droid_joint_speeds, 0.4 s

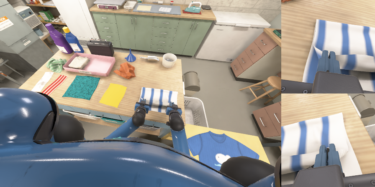R joints -18 -25 132 -19 -53 22, 453 -154 52, 84 0 -54, 0 -100 -1, 7. L joints -43 -19 128 -39 -65 45, 435 60 52, 84 0 -54, -1 -100 0, 3. Torso joints 698. Base. Camera 97 15 709, 52 11 -85, 21 -98 0

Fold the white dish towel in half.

[0.08, -0.03, 0.02, 0.07, 0.04, -0.08, 0.57, 0.02, -0.06, 0.03, 0.01, 0.04, 0.00, 0.58, 0.000, 0.000, 0.000, 0.000]
